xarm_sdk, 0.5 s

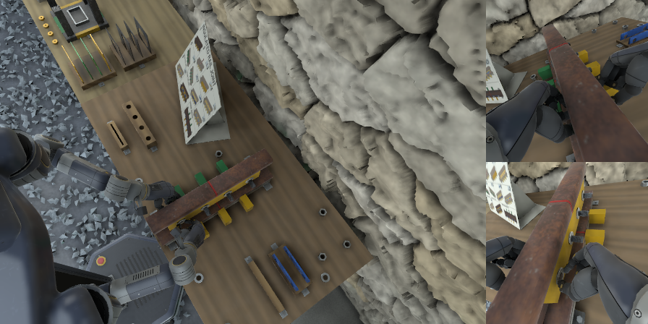R 357 -39 88, -19 71 -68, 97 1 -26, 6, tips 15 32 124, 15 62 125, 7 44 67, -10 41 60, -21 40 54. L 354 41 89, 2 -34 -94, -100 -2 -1, 19, tips 15 -23 124, 14 -72 125, 7 -44 66, -10 -42 58, -22 -41 53. Base. Camera 321 -341 1286, 27 30 -91, 83 -55 7
right.set_servo_cartesian([357.2, -38.7, 87.7, -159.2, -43.1, 75.8])
right.set_gripper_position(55)
right.move_thumb(14.9, 31.8, 123.6)
right.move_index(15.3, 62.3, 125.0)
right.move_middle(6.7, 43.8, 66.8)
right.move_ring(-9.6, 41.3, 59.7)
right.move_little(-21.4, 40.4, 54.1)
left.set_servo_cartesian([353.9, 41.4, 89.1, -179.1, -19.6, -89.4])
left.set_gripper_position(172)
left.move_thumb(14.8, -23.5, 123.8)
left.move_index(14.4, -72.0, 125.0)
left.move_middle(6.7, -43.8, 66.2)
left.move_ring(-10.1, -41.9, 58.5)
left.move_little(-21.7, -40.7, 53.3)
base.move(0.0, 0.0, 0.0)

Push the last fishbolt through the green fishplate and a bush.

right.set_servo_cartesian([357.0, -38.0, 87.7, -159.2, -43.1, 75.9])
right.set_gripper_position(0)
right.move_thumb(15.7, 36.0, 122.4)
right.move_index(16.3, 56.8, 123.6)
right.move_middle(6.5, 43.6, 67.6)
right.move_ring(-10.5, 41.1, 60.2)
right.move_little(-20.6, 40.4, 54.0)
left.set_servo_cartesian([355.3, 51.6, 87.9, -179.4, -21.4, -89.3])
left.set_gripper_position(213)
left.move_thumb(14.8, -19.2, 123.8)
left.move_index(14.3, -74.5, 124.9)
left.move_middle(5.7, -43.5, 73.7)
left.move_ring(-10.1, -41.7, 63.6)
left.move_little(-21.1, -38.3, 58.2)
base.move(0.1, 0.1, 0.0)
